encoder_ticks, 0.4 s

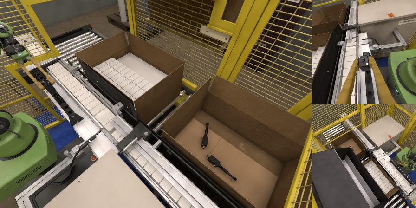R joints -30 -25 118 -43 108 -71, 319 -35 1024, 4 -71 -70, -100 -6 0, 29. Torso joints 137. Camera 310 -747 1515, 45 42 -79, 68 -73 0
1711,1765,3386,1559,3275,1245,29,137

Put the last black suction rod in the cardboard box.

1719,1745,3327,1557,3270,1246,1,137
